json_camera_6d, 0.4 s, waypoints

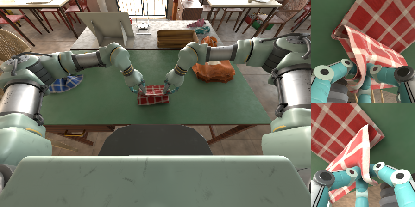R 62 -68 607, -34 55 76, 31 83 -47, 0, tips 0 -8 144, 10 3 144, -6 1 143. L -74 -66 604, 35 55 76, 30 -83 47, 0, tips 0 8 142, 9 -3 142, -6 -1 141. Base. Head 0 58. Camera 1388, 0 -53 -85
{"right": {"position": [0.062, -0.068, 0.607], "rotation": [0.889, -0.075, 0.452, 0.307, 0.830, -0.466], "gripper": 0.000, "thumb": [0.000, -0.008, 0.144], "index": [0.010, 0.003, 0.144], "middle": [-0.006, 0.001, 0.143]}, "left": {"position": [-0.074, -0.066, 0.604], "rotation": [-0.889, -0.065, 0.453, 0.298, -0.833, 0.466], "gripper": 0.000, "thumb": [0.000, 0.008, 0.142], "index": [0.009, -0.003, 0.142], "middle": [-0.006, -0.001, 0.141]}, "base": [0.000, 0.000, 0.000], "head": [-0.001, 1.012]}

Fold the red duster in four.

{"right": {"position": [0.060, -0.095, 0.655], "rotation": [0.888, -0.057, 0.457, 0.319, 0.793, -0.519], "gripper": 0.034, "thumb": [0.000, 0.017, 0.126], "index": [-0.025, -0.015, 0.115], "middle": [0.024, -0.014, 0.116]}, "left": {"position": [-0.078, -0.091, 0.653], "rotation": [-0.884, -0.048, 0.464, 0.313, -0.797, 0.516], "gripper": 0.022, "thumb": [0.000, -0.012, 0.128], "index": [-0.020, 0.011, 0.119], "middle": [0.020, 0.012, 0.119]}, "base": [0.000, 0.000, 0.000], "head": [-0.003, 1.010]}
